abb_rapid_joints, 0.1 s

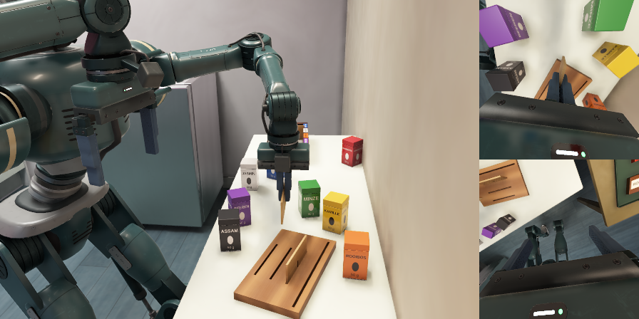R joints 130 50 -102 114 -59 97 -117, 366 -199 331, 0 0 -100, 0 -100 0, 110. L joints 100 39 -110 100 -85 75 -15, 469 171 112, 1 0 -100, 96 28 1, 3. Torso joints 311. Base. Camera 775 -619 557, -43 82 -39, 89 45 -5
T_ROB_R: MoveAbsJ [130.4,50.2,-102.5,113.8,-59.0,97.3,-117.2], vmax, fine, tool0;
T_ROB_R: g_MoveTo 110.0;
T_ROB_L: MoveAbsJ [100.0,39.0,-109.8,99.9,-84.8,75.3,-14.6], vmax, fine, tool0;
T_ROB_L: g_MoveTo 3.2;
Set_torso [310.9];
Set_base [0.0,0.0,0.0];

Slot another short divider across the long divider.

T_ROB_R: MoveAbsJ [130.3,50.2,-102.5,114.0,-59.2,97.1,-117.1], vmax, fine, tool0;
T_ROB_L: MoveAbsJ [103.6,48.6,-112.1,105.5,-84.2,76.2,-9.6], vmax, fine, tool0;
T_ROB_L: g_MoveTo 0.2;
Set_torso [312.3];
Set_base [0.0,0.2,0.0];
